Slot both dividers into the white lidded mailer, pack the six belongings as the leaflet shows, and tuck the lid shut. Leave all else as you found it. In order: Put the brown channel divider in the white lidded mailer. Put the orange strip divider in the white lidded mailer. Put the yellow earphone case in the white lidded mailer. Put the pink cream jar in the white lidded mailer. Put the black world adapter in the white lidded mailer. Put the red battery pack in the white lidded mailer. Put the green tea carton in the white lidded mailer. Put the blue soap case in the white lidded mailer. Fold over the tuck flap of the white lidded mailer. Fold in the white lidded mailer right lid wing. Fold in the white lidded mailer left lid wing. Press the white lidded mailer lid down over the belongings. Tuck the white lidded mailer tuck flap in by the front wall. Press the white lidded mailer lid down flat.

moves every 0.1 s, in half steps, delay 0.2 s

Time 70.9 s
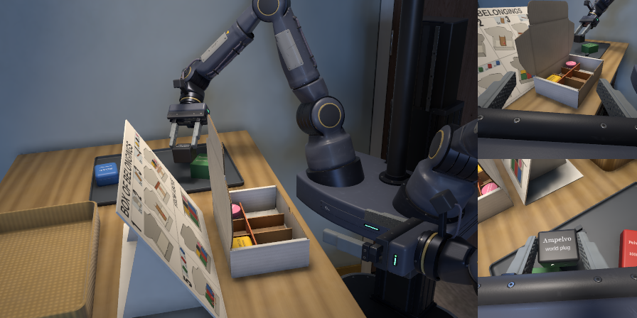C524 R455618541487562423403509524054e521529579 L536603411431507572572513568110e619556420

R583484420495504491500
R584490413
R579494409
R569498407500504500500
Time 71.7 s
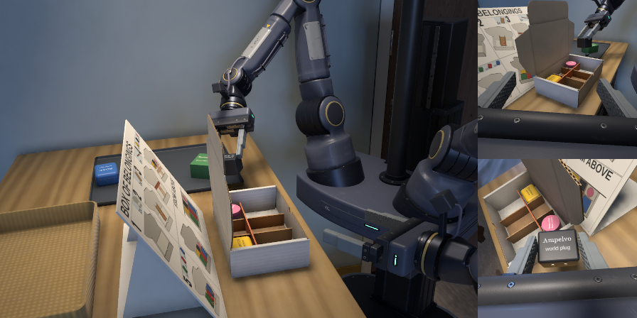C524 R486613505486561422406517530054e540527591 L536603411431507572572513568110e619556420

R508504423508550506500
R502504434509558504500
R497502438508560506500e446494391
R493500443508560506500
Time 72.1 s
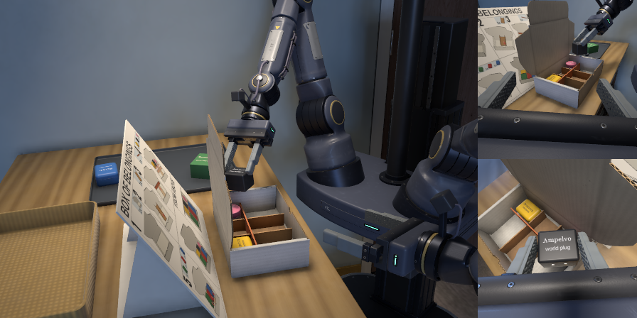C524 R490614488463564432417510555054e532527585 L536603411431507572572513568110e619556420

R493498445506560507500
R492502451505558504500
R492504456504554506500
R493506465503544503500
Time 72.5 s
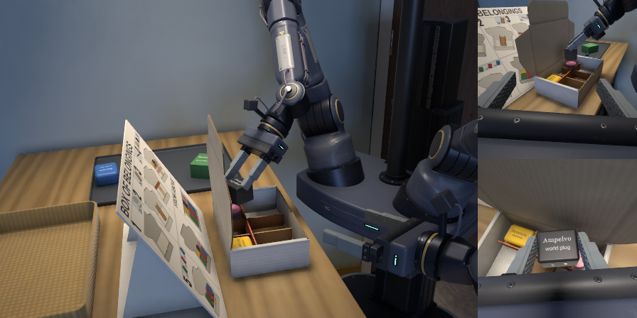C524 R490615476440566455443504582054e523527560 L536603411431507572572513568110e619556420

R496508472503534503500
R495508485501520503500
R499506493499512502500
R498504499
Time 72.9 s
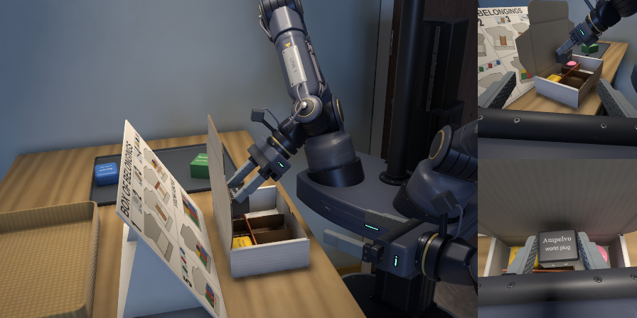C524 R488616467426565482477500597054e522531539 L536603411431507572572513568110e619556420

R499500502
hold
hold
hold
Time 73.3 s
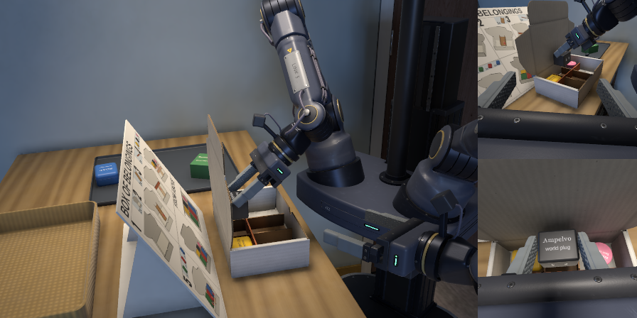C524 R488618466425564486482500598054e522532535 L537603411431507572572513568110e619556420

hold
R498498504
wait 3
R501506503
R501514503
R498530504
R499540502
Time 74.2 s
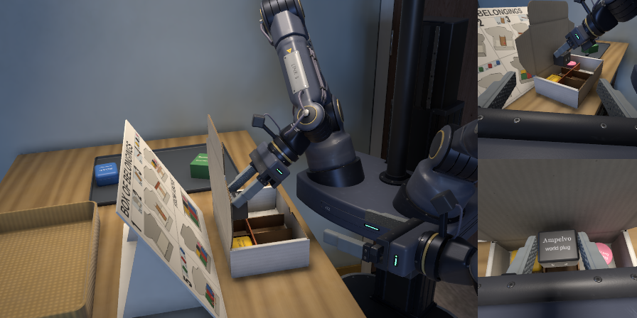C524 R488618466425564486482500598054e522532535 L537603411431507572572513568110e619556420

R501548503
R501548503
R500544504
R501534503
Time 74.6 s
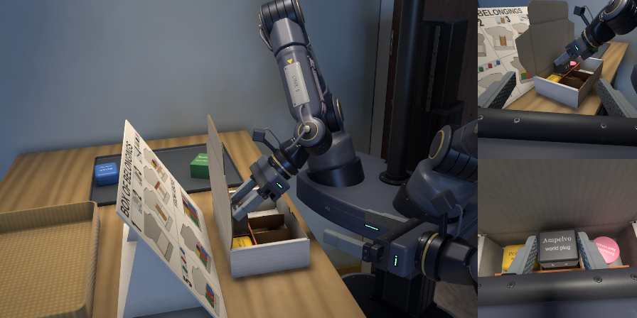C524 R488627466425564486482500598054e521534530 L536603411431507572572513568110e619556420

R501522503
R499512502500502500510
R499504502500500500504
R501500503500500500500
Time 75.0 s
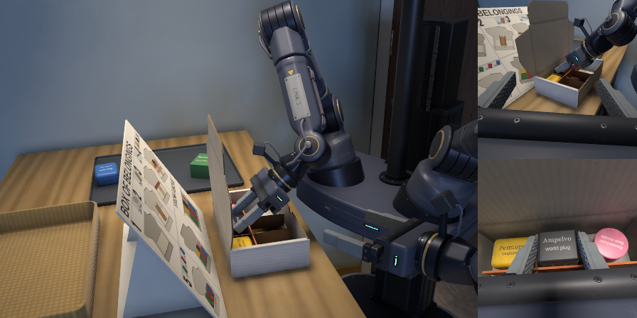C524 R488634466425564486482500598054e520537525 L537603411431507572572513568110e619556420

hold
R501498503
hold
hold
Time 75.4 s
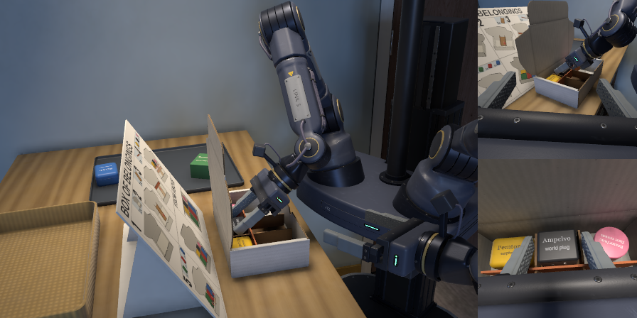C524 R488634466425564487482500598059e520537524 L537603411431507572572513568110e619556420

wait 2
R499488502
R501474503
R509458510500498500500
R518448520502496501500
R527444539504492502500
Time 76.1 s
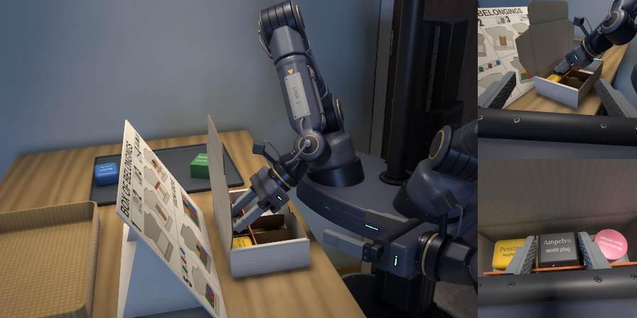C524 R488632466425564487482500598058e521536526 L536603411431507572572513568110e619556420

R533444557507484505500
R527452576508476506500
R512460592510468506504
R485470598510464506500
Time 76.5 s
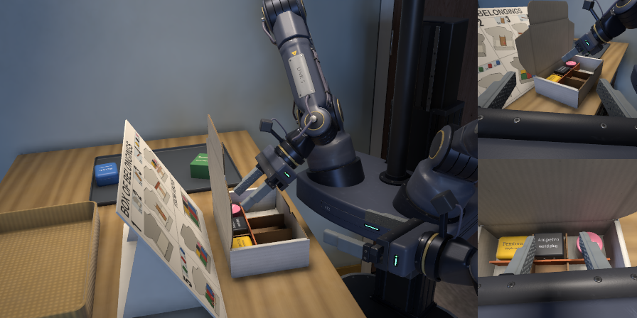C524 R493621473425564483476497597058e523530538 L537603411431507572572513568110e619556420

R464478598510460506509
R446488593511462505500
R436494592511462505505
R427500587510466502500
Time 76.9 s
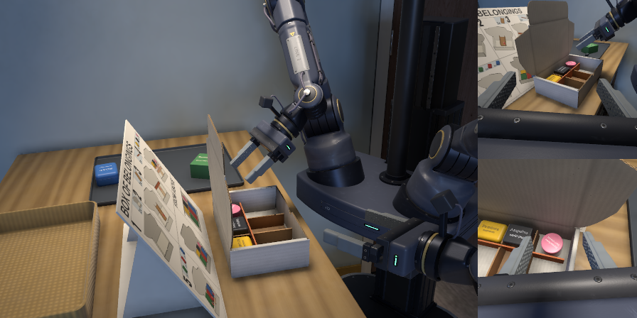C524 R491614491428562469453489588067e526526567 L537603411431507572572513568110e619556420

R424504583508468501500
R421508580507472499500
R423510576505474498500
R432510565501480498500
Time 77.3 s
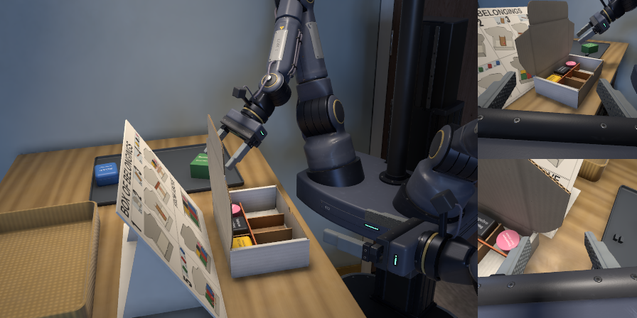C524 R476614509436563456433482572072e537528592 L536603411431507572572513568110e619556420

R446508551499486497500e502490470
R454506542499490497500e490490466
R448510548498492495500
R432514559496490494500
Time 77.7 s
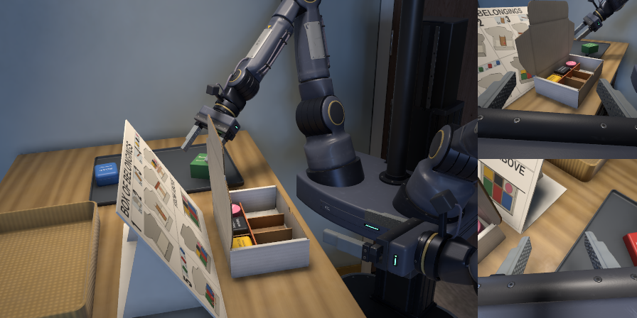C524 R462616522444565448423482561072e540528591 L536603411431507572572513568110e619556420

R422520567495488491500
R415524573493488491500
R414526572491490490500
R413528568490492492500
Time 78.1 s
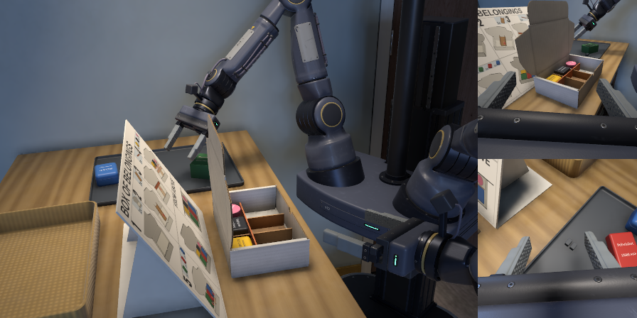C524 R449619533451566443418487555072e532527584 L536603411431507572572513568110e619556420

R415530564490494492500
R423528555492498494500
R436524545495500496500
R453516530496502498500
